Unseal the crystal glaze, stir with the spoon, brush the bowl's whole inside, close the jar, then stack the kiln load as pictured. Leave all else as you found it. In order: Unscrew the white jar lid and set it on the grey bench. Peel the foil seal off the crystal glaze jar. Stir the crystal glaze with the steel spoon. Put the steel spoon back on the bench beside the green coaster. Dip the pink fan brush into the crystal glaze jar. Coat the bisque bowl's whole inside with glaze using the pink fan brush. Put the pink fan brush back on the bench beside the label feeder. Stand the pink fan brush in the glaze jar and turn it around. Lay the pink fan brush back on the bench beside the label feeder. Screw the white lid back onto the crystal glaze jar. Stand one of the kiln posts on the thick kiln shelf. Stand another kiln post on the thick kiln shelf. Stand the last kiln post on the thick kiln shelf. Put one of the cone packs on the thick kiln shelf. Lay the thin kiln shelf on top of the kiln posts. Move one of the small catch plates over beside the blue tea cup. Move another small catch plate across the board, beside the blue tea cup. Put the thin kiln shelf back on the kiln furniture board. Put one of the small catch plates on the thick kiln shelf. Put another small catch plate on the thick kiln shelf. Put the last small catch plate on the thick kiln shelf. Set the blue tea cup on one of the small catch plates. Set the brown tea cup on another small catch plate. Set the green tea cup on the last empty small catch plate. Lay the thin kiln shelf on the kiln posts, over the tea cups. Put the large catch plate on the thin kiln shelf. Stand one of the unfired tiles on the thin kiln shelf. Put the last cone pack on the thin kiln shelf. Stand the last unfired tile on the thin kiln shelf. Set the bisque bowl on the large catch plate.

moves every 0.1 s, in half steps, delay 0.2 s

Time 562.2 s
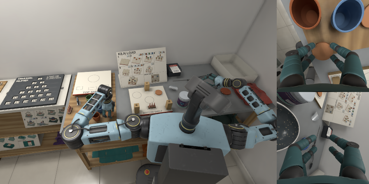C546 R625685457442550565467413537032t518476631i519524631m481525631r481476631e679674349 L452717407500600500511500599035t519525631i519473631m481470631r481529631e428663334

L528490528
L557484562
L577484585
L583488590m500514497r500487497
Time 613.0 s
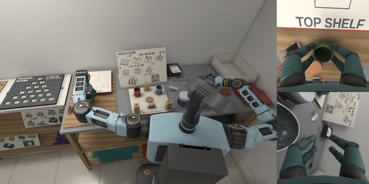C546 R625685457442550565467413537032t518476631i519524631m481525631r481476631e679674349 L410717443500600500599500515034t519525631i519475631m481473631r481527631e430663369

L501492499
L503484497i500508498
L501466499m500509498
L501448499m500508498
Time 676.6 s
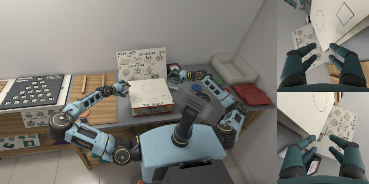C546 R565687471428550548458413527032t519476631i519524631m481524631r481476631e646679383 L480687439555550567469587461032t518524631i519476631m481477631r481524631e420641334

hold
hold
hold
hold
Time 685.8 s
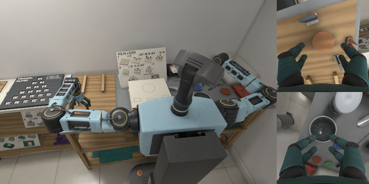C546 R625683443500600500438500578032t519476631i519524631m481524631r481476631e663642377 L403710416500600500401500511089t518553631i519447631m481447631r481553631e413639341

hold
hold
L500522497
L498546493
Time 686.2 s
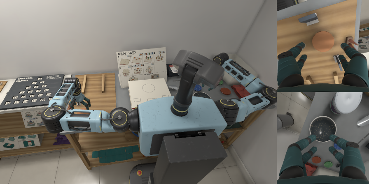C546 R625683443500600500438500578032t519476631i519524631m481524631r481476631e663642377 L403710416500600500401500511089t518553631i519447631m481447631r481553631e413639341

L498562493
L498564493
L498554496
L500542497
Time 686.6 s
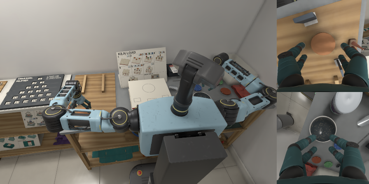C546 R625683443500600500438500578032t519476631i519524631m481524631r481476631e663642377 L403718415500600500401500511089t518553631i519447631m481447631r481553631e413640344

L500522497
L501508499
hold
hold
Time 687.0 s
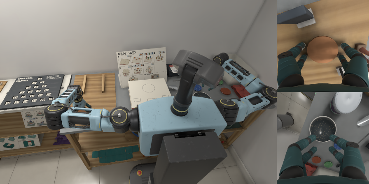C546 R625683443500600500438500578032t519476631i519524631m481524631r481476631e663642377 L403726415500600500401500511089t518553631i519447631m481447631r481553631e413640345

hold
Lt500495500i500505500m500505500r500496500
hold
Li500505500m500505500
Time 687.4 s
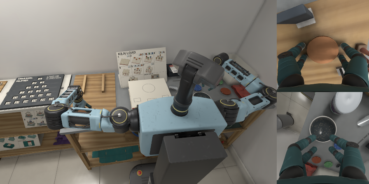C546 R625683443500600500438500578032t519476631i519524631m481524631r481476631e663642377 L403726415500600500401500511088t518552631i519448631m481448631r481552631e413640345

Lt500495500i500505500m500505500r500496500
Lt500495500i500505500m500505500r500496500
Lt500495500i500505500m500505500r500496500
Lt500495500i500505500m500505500r500496500
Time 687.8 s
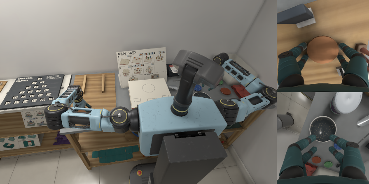C546 R625683443500600500438500578032t519476631i519524631m481524631r481476631e663642377 L403726415500600500401500511077t518547631i519453631m481453631r481549631e413640345

Lt500501500i500501500m500501500r500496500
Lt500501500r500495500
Lr500500499
Lt500495500i500508500m500508500r500494500
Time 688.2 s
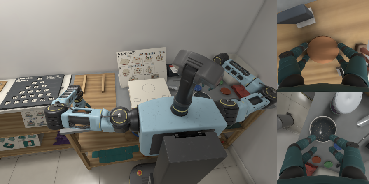C546 R625683443500600500438500578032t519476631i519524631m481524631r481476631e663642377 L403726415500600500401500511074t518545631i519455631m481455631r481546631e413640345

Lt500490500i500515500m500515500r500487500
L500498497t500486499i500520499m500520499r500481499
L500490497
L500478497r500482499
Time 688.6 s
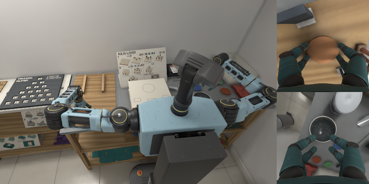C546 R625683443500600500438500578032t519476631i519524631m481524631r481476631e663642377 L403725415500600500401500511071t518544631i519457631m481456631r481544631e413640345

L501458499
L501446499t500489500
L501456499
hold
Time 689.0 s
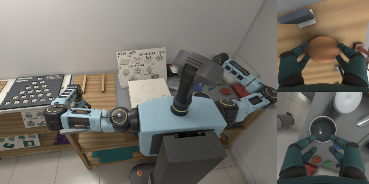C546 R625683443500600500438500578032t519476631i519524631m481524631r481476631e663642377 L403721415500600500401500511070t519543631i519457631m481457631r481544631e413640343

hold
hold
hold
hold
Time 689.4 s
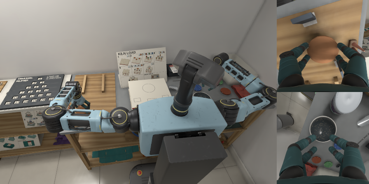C546 R625683443500600500438500578032t519476631i519524631m481524631r481476631e663642377 L403717415500600500401500511070t519543631i519457631m481457631r481544631e413640342

hold
hold
hold
L533466508500506500500
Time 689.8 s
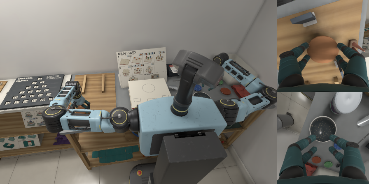C546 R625683443500600500438500578032t519476631i519524631m481524631r481476631e663642377 L403717415500600500401500511070t519543631i519457631m481457631r481544631e413640342

L566436522500514500500
L597424533500524500500
L613434539500530500500
L621448541500532500500
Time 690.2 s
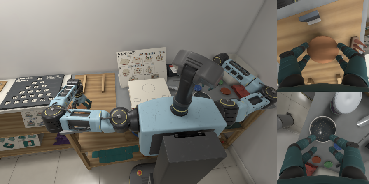C546 R625683443500600500438500578032t519476631i519524631m481524631r481476631e663642377 L412709419500600500402499518070t519543631i519457631m481457631r481544631e413639343

L624458544499534499500
L626466543499534499500
L628472543500534497500
L628476543501534499500
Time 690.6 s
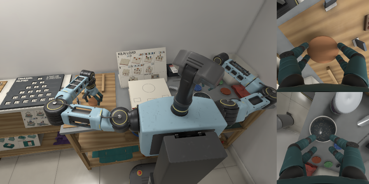C546 R625683443500600500438500578032t519476631i519524631m481524631r481476631e663642378 L431701426499600500407499536070t519543631i519457631m481457631r481544631e415635353

L630480544501534499500
L630482544501534499500
L630486544500534497500e552474595
L630488544500534497500
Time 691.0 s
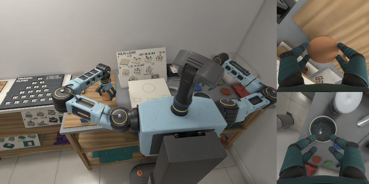C546 R625683443500600500438500578032t519476631i519524631m481524631r481476631e663642377 L454697434499600500416499554070t519543631i519457631m481457631r481544631e420630369

L630490544501534499500
L630492544501534499500
L630494544501534499500
L630496544501534499500
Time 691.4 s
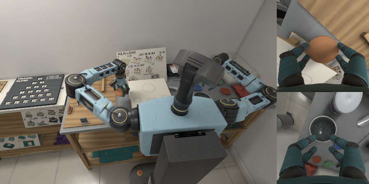C546 R625683443500600500438500578032t519476631i519524631m481524631r481476631e663642377 L477695442499600499429500571070t519543631i519457631m481457631r481544631e432627386

L630498544501534499500
L630500544501534499500e611502568
L627504544503534497500
L615516539503526497500
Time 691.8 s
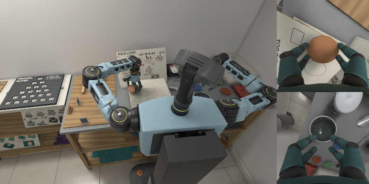C546 R625683443500600500438500578032t519476631i519524631m481524631r481476631e663642377 L500695451499600499446500584070t519543631i519457631m481457631r481544631e450627400

L597526533503516497500
L561534519503508500500
L529534507
L506524500
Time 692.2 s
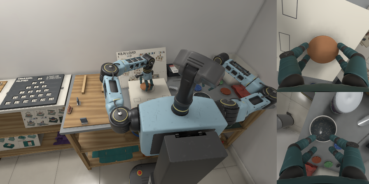C546 R626683443500600500438500578032t519476631i519524631m481524631r481476631e663642377 L521699458499600499459501591070t519543631i519457631m481457631r481544631e467631406

hold
L497502497501500499500
hold
hold
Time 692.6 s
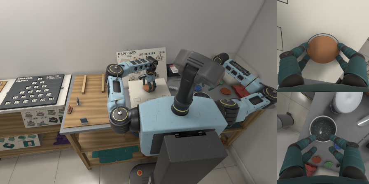C546 R625683443500600500438500578032t519476631i519524631m481524631r481476631e663642377 L522702459499600500460500591070t519543631i519457631m481457631r481544631e468632407

Lt500494500i500509500m500509500r500491500
Lt500501500i500501500m500501500r500501500
Lt500502500i500498500m500498500r500502500
Lt500504500i500496500m500496500r500504500
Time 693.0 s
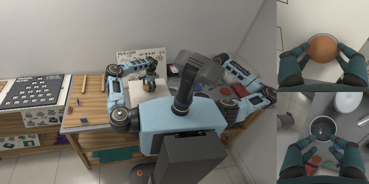C546 R625683443500600500438500578032t519476631i519524631m481524631r481476631e663642377 L522702459500600500460500591072t519544631i519456631m481456631r481544631e468632407

Lt500508500i500492500m500492500r500508500
Lt500509500i500491500m500491500r500508500
Lt500506500i500495500m500491500r500508500
Lt500501500r500506500
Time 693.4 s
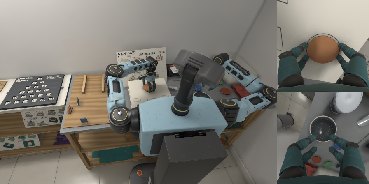C546 R625683443500600500438500578032t519476631i519524631m481524631r481476631e663642377 L522702459500600500460500592082t519550631i519451631m481452631r481549631e468632407

L497486497m500496500
L497460497r500502500
L499452499t500496501i500506501m500507501r500493501
L498466496t500493501i500512501m500514501r500486501
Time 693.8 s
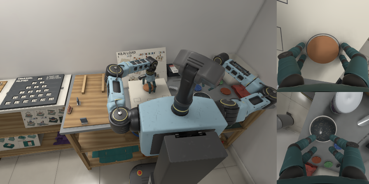C546 R625683443500600500438500578032t519476631i519524631m481524631r481476631e663642377 L522701459500600500460500592089t519553631i519448631m481444631r481556631e467631407

Lt500499500i500502500m500502500r500498500
Lt500503499i500496499m500499499r500501499
Lt500504499r500505499
hold
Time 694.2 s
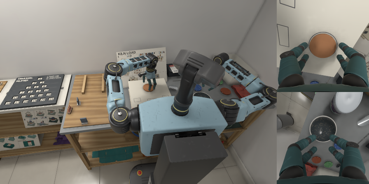C546 R625683443500600500438500578032t519476631i519524631m481524631r481476631e663642377 L522695459500600500460500591078t519549632i519454632m481452632r481548632e467629406

Lm500499500
hold
L497498497
hold
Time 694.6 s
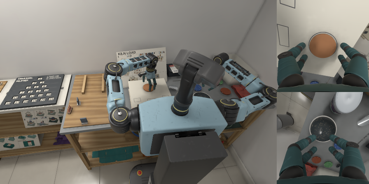C546 R625683443500600500438500578032t519476631i519524631m481524631r481476631e663642377 L522696459500600500460500591087t519552631i519448631m481448631r481552631e467629406

hold
hold
hold
hold
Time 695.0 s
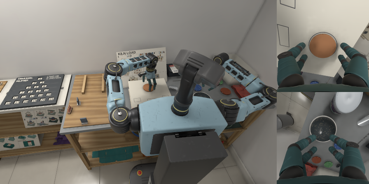C546 R625683443500600500438500578032t519476631i519524631m481524631r481476631e663642377 L522695459500600500460500592087t519552631i519448631m481448631r481552631e467629406

hold
hold
hold
hold
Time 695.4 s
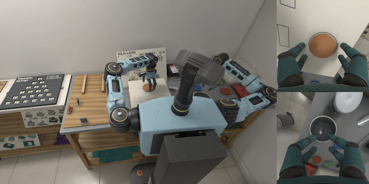C546 R625683443500600500438500578032t519476631i519524631m481524631r481476631e663642377 L522695459500600500460500591087t519552631i519448631m481448631r481552631e467629406

hold
hold
hold
hold
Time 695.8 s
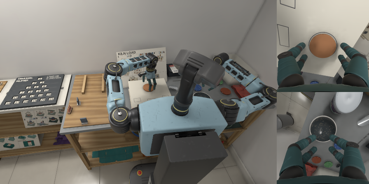C546 R625683443500600500438500578032t519476631i519524631m481524631r481476631e663642377 L522695459500600500460500591087t519552631i519448631m481448631r481552631e467629406

hold
hold
hold
hold
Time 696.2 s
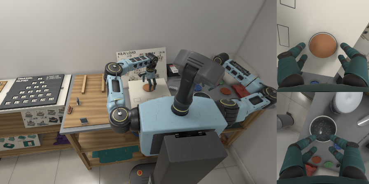C546 R625683443500600500438500578032t519476631i519524631m481524631r481476631e663642377 L522695459500600500460500591087t519552631i519448631m481448631r481552631e467629406

hold
hold
hold
L450494490500492500500t500487500i500513500m500512500r500488500
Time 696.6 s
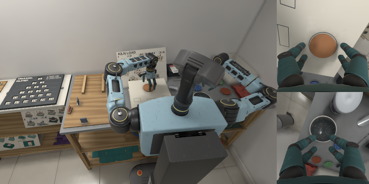C546 R625683443500600500438500578032t519476631i519524631m481524631r481476631e663642377 L522695459500600500460500592087t519552631i519448631m481448631r481552631e467629406

L403488483500482500500
L370486477501470499500t500488500i500512500m500511500r500488500
L361488475500460500500t500488500i500512500m500511500r500488500
L361492475500456500500t500488500i500512500m500512500r500488500
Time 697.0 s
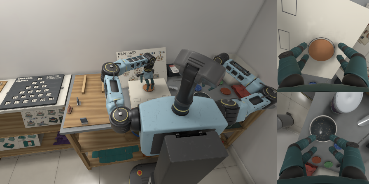C546 R626684443500600500438500578032t519476631i519524631m481524631r481476631e663642377 L512694457500600500454500589067t519541631i519458631m481457631r481543631e455628402

L363494476499454501500t500488500i500512500m500512500r500488500
L364496478497454500500t500488500i500512500m500512500r500488500
L363498476497454500500t500490500i500512500m500512500r500488500e432498441
L361500478499454501500t500495500i500505500m500507500r500495500
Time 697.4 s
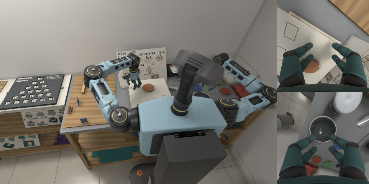C546 R625683443500600500438500578032t519476631i519524631m481524631r481476631e663642377 L488693453500600501432499573041t519528631i519470631m481469631r481530631e438627392

L360500477500454500500t500497500i500505500m500506500r500494500
L363502476500454500500t500498499i500503499m500504499r500496499
L363502476499456501500t500494498i500509497m500509497r500491497
L366502476499456501500t500498499i500503499m500504499r500497499
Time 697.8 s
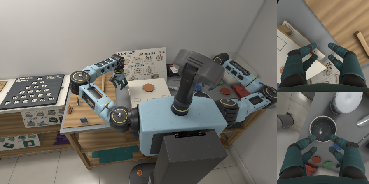C546 R625683443500600500438500578032t519476631i519524631m481524631r481476631e663642377 L463693449501600500414501550025t519520631i519478631m481478631r481522631e427628380

L366504476499454501500t500496499i500507498m500508498r500493498
L366506476500454503500t500503501i500498501m500498501r500502501
L363508476500454503500
L364508478500456503500i500496502r500504502e487504472
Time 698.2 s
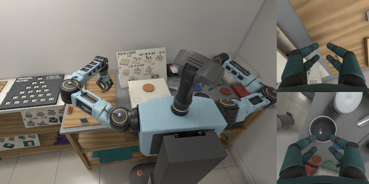C546 R625683443500600500438500578032t519476631i519524631m481524631r481476631e663642377 L438694446501600500403501524015t519516630i519484629m481485630r481516629e420631370

L366510476499456501500t500501501
L367512478500456503500
L367518478500456503500
L369526479501462501500
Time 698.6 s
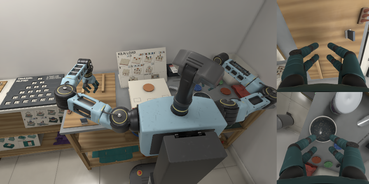C546 R625683443500600500438500578032t519476631i519524631m481524631r481476631e663642377 L413696442501600500400501496022t519519631i519481631m481482631r481519631e418632365

L378532480501470501500
L419524486500482503500
L463512494
hold
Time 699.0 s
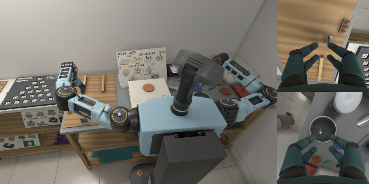C546 R625683443500600500438500578032t519476631i519524631m481524631r481476631e663642377 L390701438501600500403501474022t519519631i519481631m481482631r481519631e419635368

L501498499
L501498499501500501500
hold
hold
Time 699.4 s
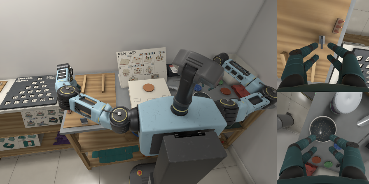C546 R625683443500600500438500578032t519476631i519524631m481524631r481476631e663642377 L388702437500600500404500472022t519519631i519481631m481482631r481519631e419635368

hold
hold
hold
hold
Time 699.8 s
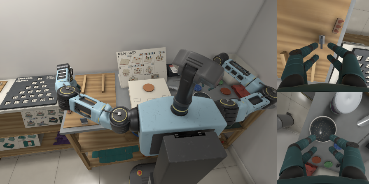C546 R625683443500600500438500578032t519476631i519524631m481524631r481476631e663642377 L388702438500600500404500472022t519519631i519481631m481482631r481519631e419635368

hold
L503522497500498500500
L504546498500496500500
L504562498500496500500
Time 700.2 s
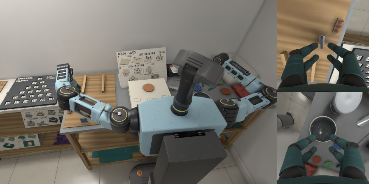C546 R625683443500600500438500578032t519476631i519524631m481524631r481476631e663642377 L388702438500600500404500472022t519519631i519481631m481482631r481519631e419636368

L504564498500496500500
L503554497
L503542497
L501522499
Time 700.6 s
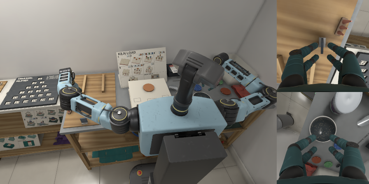C546 R625683443500600500438500578032t519476631i519524631m481524631r481476631e663642377 L388714438500600499405500469022t519519631i519481631m481482631r481519631e420640371

L500508497
L500500497
hold
hold
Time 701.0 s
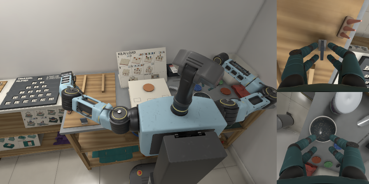C546 R625683443500600500438500578032t519476631i519524631m481524631r481476631e663642377 L388717438500600500405500469022t519519631i519481631m481482631r481519631e421641371

hold
hold
L504498498
hold
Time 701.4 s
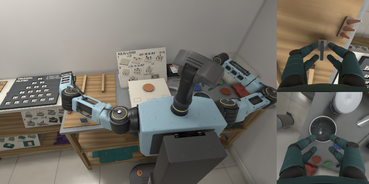C546 R625683443500600500438500578032t519476631i519524631m481524631r481476631e663642377 L388717438500600500405500469022t519519631i519481631m481482631r481519631e421641371

hold
hold
Lt500495500i500505500m500504501r500495500
Lr500494500
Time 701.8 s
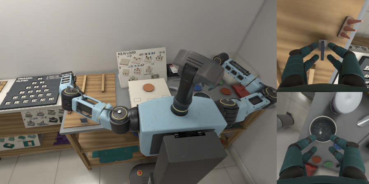C546 R625683443500600500438500578032t519476631i519524631m481524631r481476631e663642377 L389717438500600500405500469022t519519631i519481631m481482631r481519631e421641371

Lt500494500i500505500m500504500
Lt500494500i500505500m500506500r500494500
Lt500494500i500505500m500506500r500494500
Lt500494500i500505500r500494500
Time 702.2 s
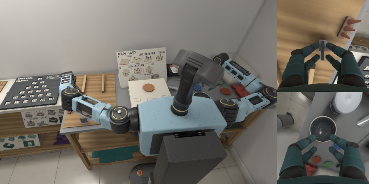C546 R625683443500600500438500578032t519476631i519524631m481524631r481476631e663642377 L389717438500600500405500469012t519514631i519485631m481485631r481514631e421641371

Lt500494500i500505500m500506500r500494500
Lt500497498i500504498m500504498r500496498
Lt500495497i500509496m500509496r500492496
Lt500492495i500514493m500514493r500487493
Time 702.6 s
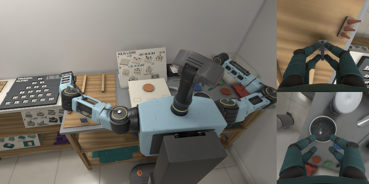C546 R625683443500600500438500578032t519476631i519524631m481524631r481476631e663642377 L389717438500600500405500469005t519509632i519488632m481489632r481510632e421641371

L501498499
L501490499
L501478499
L500460497
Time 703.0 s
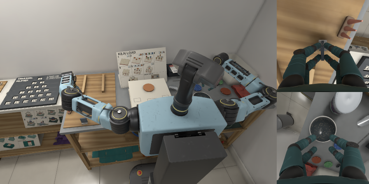C546 R625683443500600500438500578032t519476631i519524631m481524631r481476631e663642377 L389717438500600500405500469003t519508631i519489631m481490631r481509631e421641371

L503446497
L503454497
hold
hold
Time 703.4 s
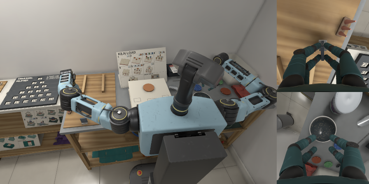C546 R625683443500600500438500578032t519476631i519524631m481524631r481476631e663642377 L389709438500600500405500469003t519508631i519489631m481490631r481509631e420638369

hold
hold
hold
hold
